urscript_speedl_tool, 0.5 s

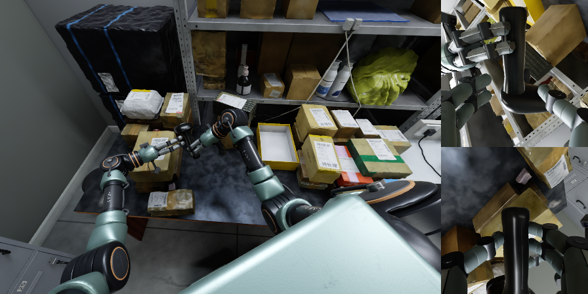R -105 574 455, -64 77 7, -52 -36 -78, 25, tips 0 -20 144, 12 22 146, -12 22 146. L -171 532 463, 81 6 58, -48 65 59, 58, tips 0 39 146, 12 -36 147, -12 -37 147. Camera 1571, 0 78 63, 100 0 0

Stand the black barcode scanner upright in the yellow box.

speedl(in_tool([0.126, -0.103, -0.073, 0.16, -0.02, 0.48]), a=5) # right
rq_move(235) # right
set_thumb([0.000, 0.000, 0.000]) # right
set_index([0.000, 0.000, 0.000]) # right
set_middle([0.000, 0.000, 0.000]) # right
speedl(in_tool([0.001, -0.001, -0.072, 0.00, 0.00, 0.00]), a=5) # left
rq_move(71) # left
set_thumb([0.000, 0.037, 0.001]) # left
set_index([0.000, -0.038, 0.000]) # left
set_middle([0.000, -0.038, 0.000]) # left
